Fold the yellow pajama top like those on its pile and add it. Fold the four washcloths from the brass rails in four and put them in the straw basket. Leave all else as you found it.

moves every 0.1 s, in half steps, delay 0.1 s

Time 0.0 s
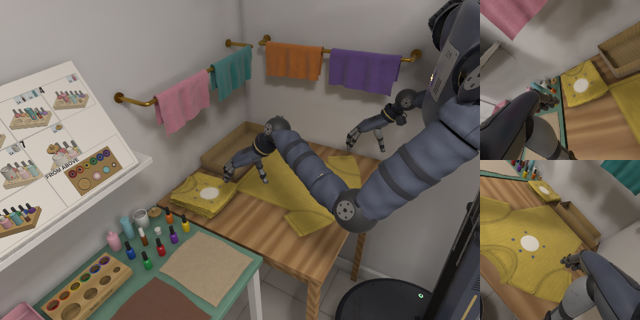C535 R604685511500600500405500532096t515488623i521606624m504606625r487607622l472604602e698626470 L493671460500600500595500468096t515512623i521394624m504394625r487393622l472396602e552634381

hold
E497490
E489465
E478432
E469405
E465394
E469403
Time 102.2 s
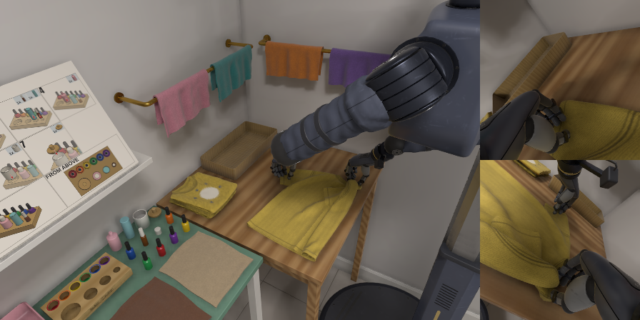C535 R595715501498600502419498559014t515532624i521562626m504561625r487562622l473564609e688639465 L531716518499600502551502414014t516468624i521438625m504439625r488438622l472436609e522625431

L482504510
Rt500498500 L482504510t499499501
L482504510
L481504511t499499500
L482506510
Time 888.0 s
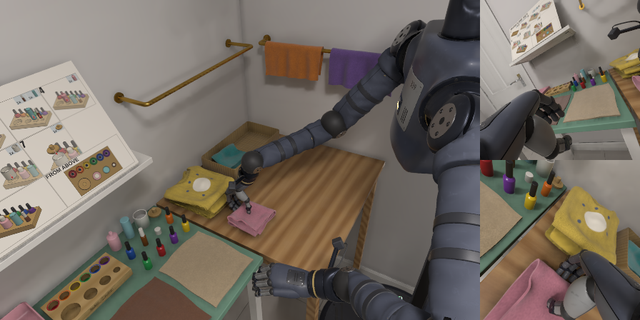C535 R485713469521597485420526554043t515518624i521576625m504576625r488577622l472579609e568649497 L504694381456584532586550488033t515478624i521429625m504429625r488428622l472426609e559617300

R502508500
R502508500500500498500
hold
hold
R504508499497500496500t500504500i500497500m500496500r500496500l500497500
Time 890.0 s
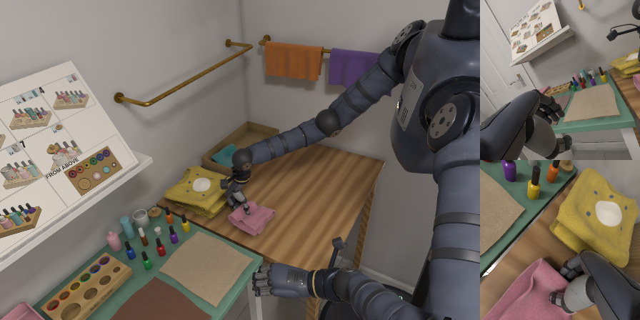C535 R487715468536590475426543551013t515529626i521558626m504556626r488552622l472556610e563646494 L504694381456584532586550488033t515478624i521429625m504429625r488428622l472426609e559617300

Ri500499499m500493499l500495500
Rt500509499i500496499m500498499
Rt501518495i500492497m500497497
Rt502526492i499487495m501494496
Rt503531489i499484494m501492496
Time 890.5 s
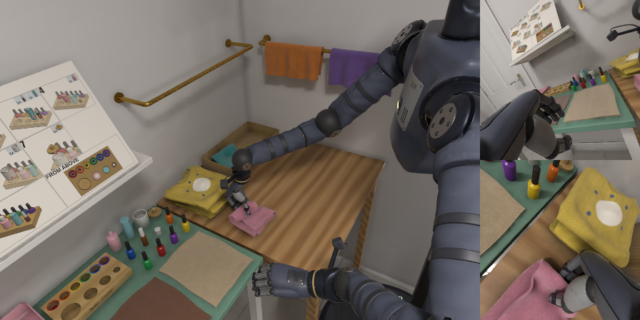C535 R487715468536590475426544551011t514528626i521555626m504552626r488548622l472549610e563646494 L504694381456584532586550488033t515478624i521429625m504429625r488428622l472426609e559617300

hold
R502502500
R502500500
R502496500500500502500m500492496
R502492500503500504500
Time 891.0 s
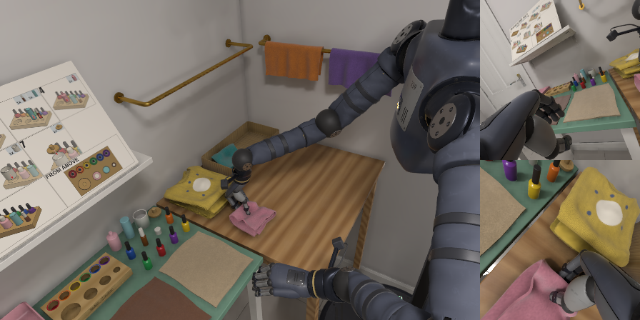C535 R487715468536590475426544551008t514530625i522553626m504552626r487548622l472549610e564646494 L504694381456584532586550488033t515478624i521429625m504429625r488428622l472426609e559617300

R502488500t503530489
R502484500503500504500
R502482500503500506500m501491496
R504482499503500506500
R502482500503500504500
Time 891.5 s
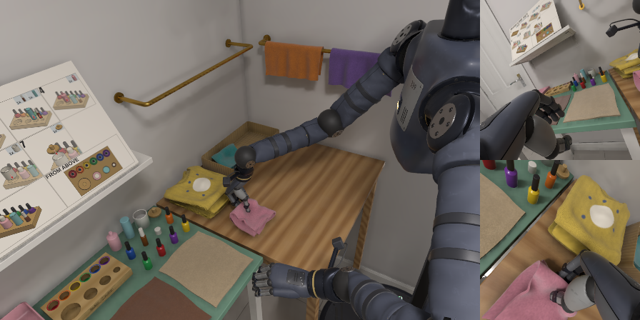C535 R487711468532592478424539552007t514530625i522553626m503552626r487548622l472549610e566647496 L504694381456584532586550488033t515478624i521429625m504429625r488428622l472426609e559617300

R502480498503500504500i497485494
R500480498503500504500e502496512
R502482500505500503500
R500482500503500506500
R502482498503498504500
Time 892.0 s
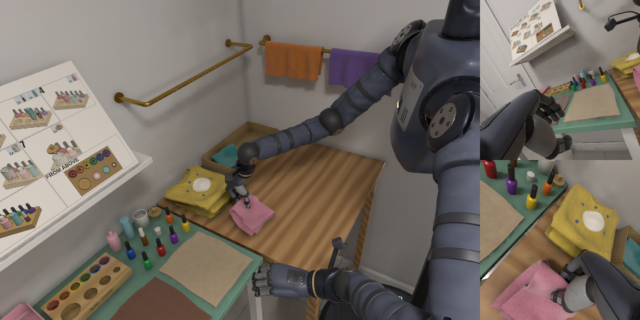C535 R488706468528594481423534553007t513531625i519554626m503552626r487548622l472549610e567647498 L504694381456584532586550488033t515478624i521429625m504429625r488428622l472426609e559617300

R502484500503500504500
R502488500
R502492500502500502500
hold
R500498500500500500500
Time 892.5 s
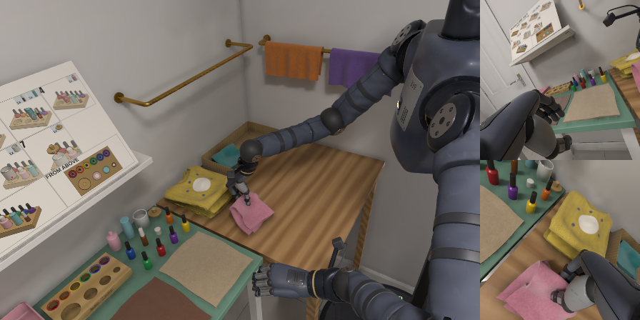C535 R488703468526595483421531553007t513531625i519554626m503552626r487548622l472549610e568647499 L504694381456584532586550488033t515478624i521429625m504429625r488428622l472426609e559617300

hold
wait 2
R500494502
R501486504500500502500
R503474508503500504500
R506468509503500506500
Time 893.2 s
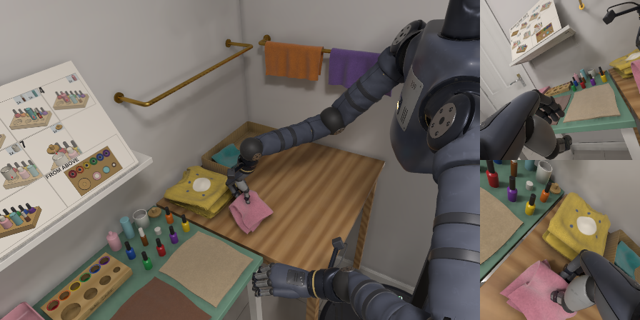C535 R488701468525595483421531553007t513531625i519554626m503552626r487548622l472549610e568647500 L504694381456584532586550488033t515478624i521429625m504429625r488428622l472426609e559617300

R506462509503500506500
R506460511505500505500
R504458511505500505500
R504458510503500506500
R504458510503500504500
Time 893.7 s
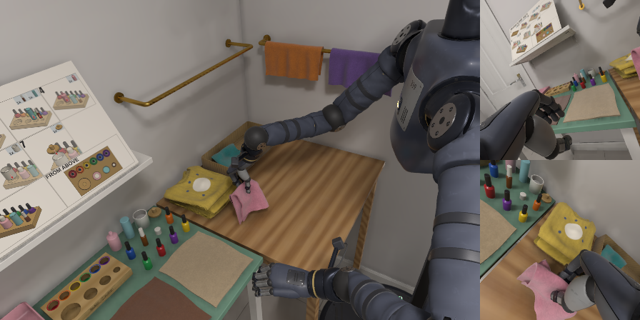C535 R489690471520597487419524554007t513531625i519554626m503552626r487549622l472549610e570647504 L504694381456584532586550488033t515478624i521429625m504429625r488428622l472426609e559617300

R506458511505500503500
R504460510505500505500
R504464510503500506500
R503472508
R503480506502502502500r500498499
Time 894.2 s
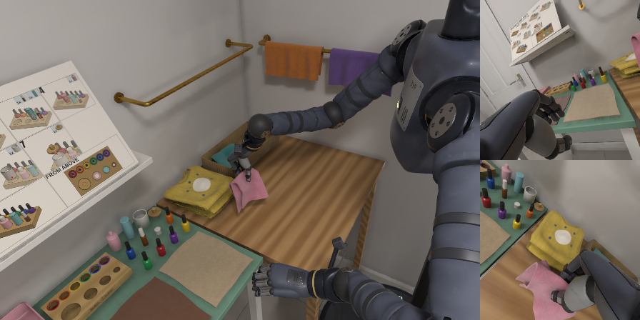C535 R490680474515598490418518555007t513531625i519554627m503552627r487549623l472549610e570646508 L504694381456584532586550488033t515478624i521429625m504429625r488428622l472426609e559617300

hold
R500498500500500500500
hold
hold
hold
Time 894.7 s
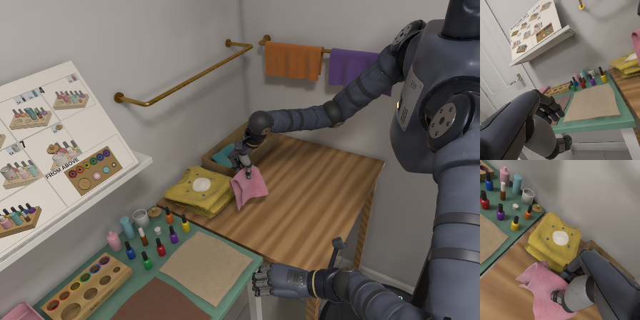C535 R490678474515598490419518555007t513531625i519554627m503552627r487548622l472549610e570645508 L504694381456584532586550488033t515478624i521429625m504429625r488428622l472426609e559617300

hold
hold
hold
R500498500
R495496507500500502500
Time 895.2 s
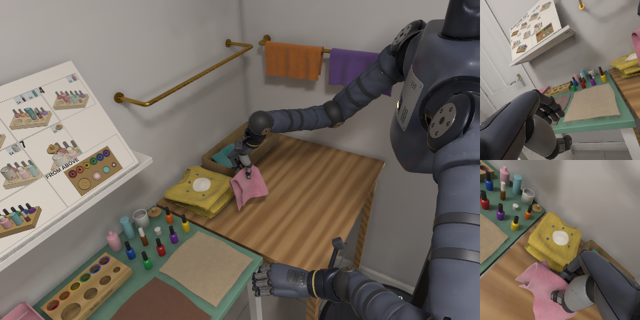C535 R490679474515598490419518555007t513531625i519554627m503552627r487548622l472549610e570645508 L504694381456584532586550488033t515478624i521429625m504429625r488428622l472426609e559617300

R488492522503498504500
R479488542505498503500e501498504
R472484562507498503500e504504497
R469484580507496505500e508506499
R470482598510496509500e513508504
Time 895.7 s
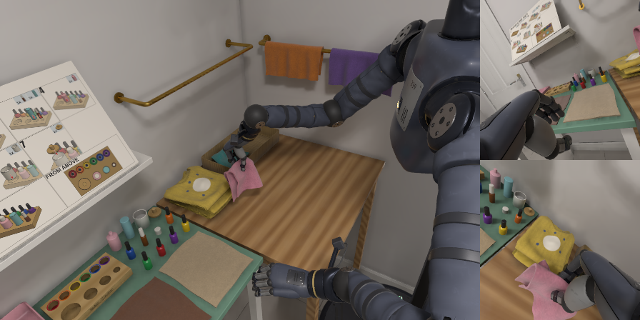C535 R486676483513599493417514555007t513532625i519555627m503552627r487548622l472549610e570645509 L504694381456584532586550488033t515478624i521429625m504429625r488428622l472426609e559617300

R476482618510498509500e517508507
R484486633510498509500i501483493e522510508
R494488645512498510500e526512510
R510494653512500510500t504528490e532514509
R522498654512502510500e534514508
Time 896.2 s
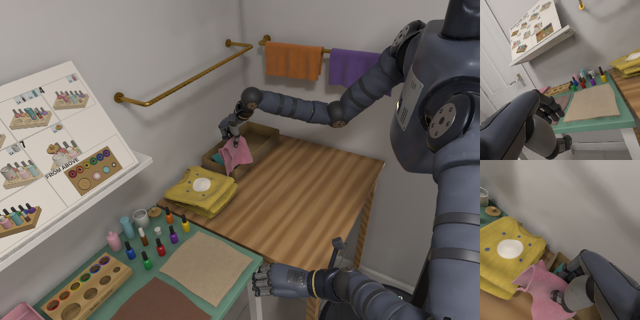C535 R480672515506600501415504553007t514532625i522554627m503553627r487549622l472549610e575647511 L504694381456584532586550488033t515478624i521429625m504429625r488428622l472426609e559617300

R536502650512504508500e534514506
R545504642512504508500e531514505
R551508633510504509500e531514505
R557510620509506507500e529512503
R556510604509506505500e525510502
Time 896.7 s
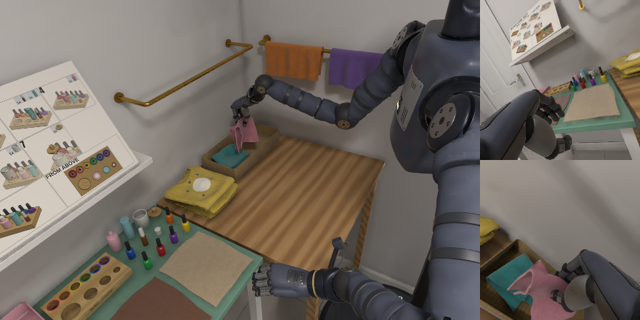C535 R489673554498599510417493555006t514532625i523555627m503553627r487549623l472549610e583650513 L504694381456584532586550488033t515478624i521429625m504429625r488428622l472426609e559617300

R553508586507506505500e520508501
R546508569507506503500e518506501
R535504551505504503500e513504502
R524502532e508502501
R513502514
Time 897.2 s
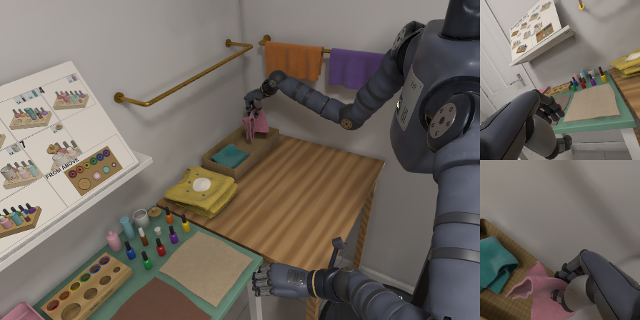C535 R502675577495599516420487558006t514533625i523555627m503553627r487549623l472549610e588652514 L504694381456584532586550488033t515478624i521429625m504429625r488428622l472426609e559617300

R503500504502502500500
hold
hold
hold
hold
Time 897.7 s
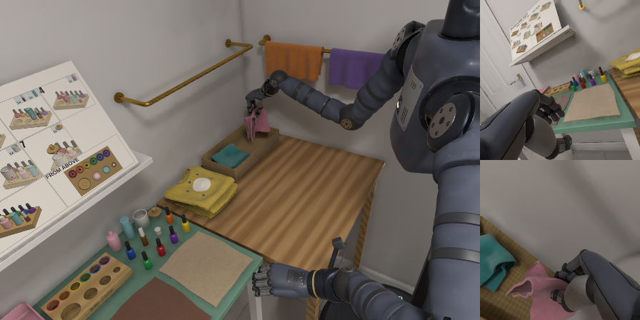C535 R503675578495599516420486559006t514533625i523555627m503553627r487549623l472549610e589652513 L504694381456584532586550488033t515478624i521429625m504429625r488428622l472426609e559617300

hold
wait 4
R498504502500500502500
R497508505
R495514509500500502500
R494518511501500504500
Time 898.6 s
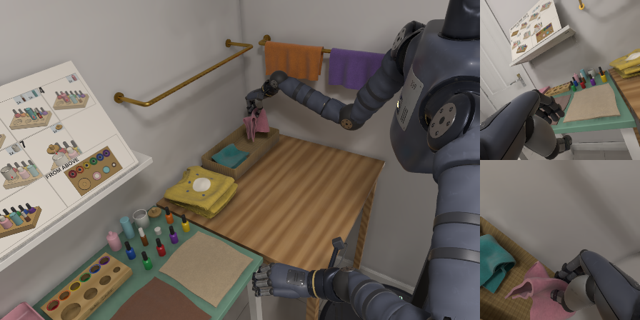C535 R503676578495598516420486559006t514533625i523555627m503553627r487549623l472549610e588652513 L504694381456584532586550488033t515478624i521429625m504429625r488428622l472426609e559617300

R495522509
R497524509503500504500
R501524506501498504500
R505526503
R510524500500500502500
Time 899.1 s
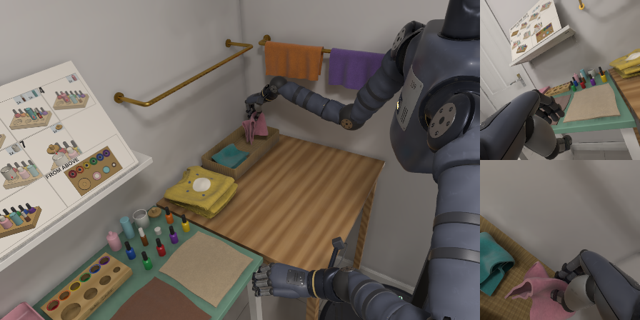C535 R502682581492598517420483558006t514533625i523555627m503553627r487549623l472549610e589652514 L504694381456584532586550488033t515478624i521429625m504429625r488428622l472426609e559617300

R513524496498500502500
R515524495
R515522495498500500500
R517522493496500499500
R517520491496500499500
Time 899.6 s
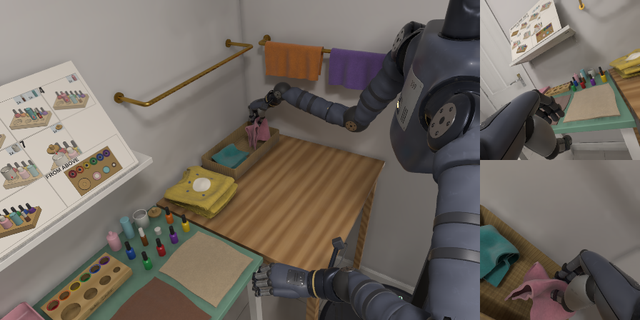C535 R504688580491598516420483558006t514533625i523555627m503553627r487549623l472549610e593654512 L504694381456584532586550488033t515478624i521429625m504429625r488428622l472426609e559617300

R513520494496500499500
R506520497496500499500
R498520502
R493518505498500498500
R491516506
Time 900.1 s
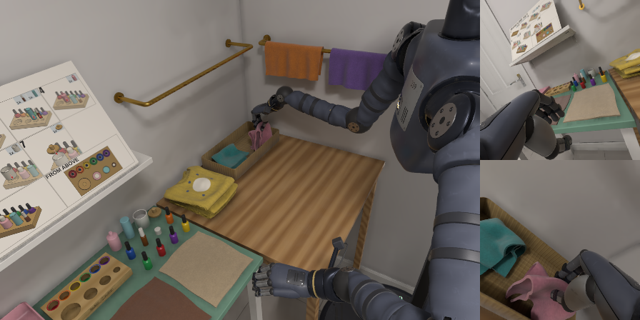C535 R507694579492599512420486559006t514533625i523555627m503553627r487549623l472549610e594655512 L504694381456584532586550488033t515478624i521429625m504429625r488428622l472426609e559617300

R491510506498500500500
hold
R500500502
hold
hold
hold
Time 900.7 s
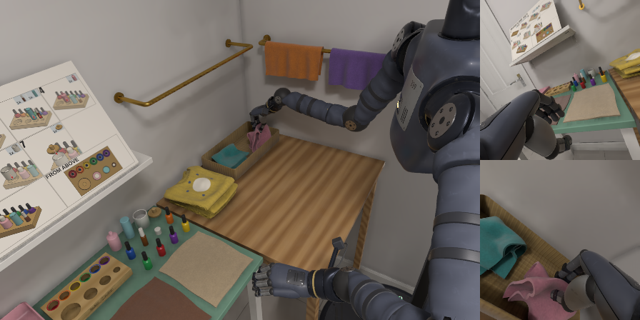C535 R506696580492599510420488559006t514533625i523555627m503553627r487549623l472549610e592654513 L504694381456584532586550488033t515478624i521429625m504429625r488428622l472426609e559617300

hold
R496502503
R491502506498500500500
R486500511
R482502515498500500500
R480504516498500500500
R478506516498500500500
